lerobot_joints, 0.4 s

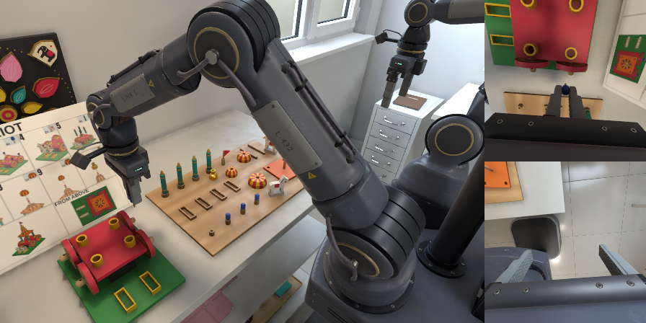R joints -5 -20 -10 121 -24 78 0, 252 -319 263, 0 0 -100, 0 -100 0, 110. L joints 3 37 -19 79 -8 60 76, 525 366 126, 0 -1 -100, 100 0 0, 11. Torso joints 486. Base. Camera -23 580 600, 57 -59 -57, -71 -71 3
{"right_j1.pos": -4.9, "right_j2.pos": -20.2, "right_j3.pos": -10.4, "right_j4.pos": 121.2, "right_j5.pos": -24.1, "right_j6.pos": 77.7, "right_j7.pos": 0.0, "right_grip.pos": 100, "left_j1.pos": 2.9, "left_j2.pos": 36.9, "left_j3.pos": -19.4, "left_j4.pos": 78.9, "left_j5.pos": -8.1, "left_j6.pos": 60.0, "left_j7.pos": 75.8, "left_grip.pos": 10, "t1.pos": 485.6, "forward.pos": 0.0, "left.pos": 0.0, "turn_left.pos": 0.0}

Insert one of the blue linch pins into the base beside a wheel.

{"right_j1.pos": -4.9, "right_j2.pos": -20.3, "right_j3.pos": -10.4, "right_j4.pos": 121.2, "right_j5.pos": -24.1, "right_j6.pos": 77.7, "right_j7.pos": 0.0, "right_grip.pos": 100, "left_j1.pos": 5.6, "left_j2.pos": 41.2, "left_j3.pos": -19.0, "left_j4.pos": 76.4, "left_j5.pos": -7.1, "left_j6.pos": 57.2, "left_j7.pos": 74.2, "left_grip.pos": 0, "t1.pos": 485.6, "forward.pos": -0.1, "left.pos": 0.0, "turn_left.pos": 0.0}
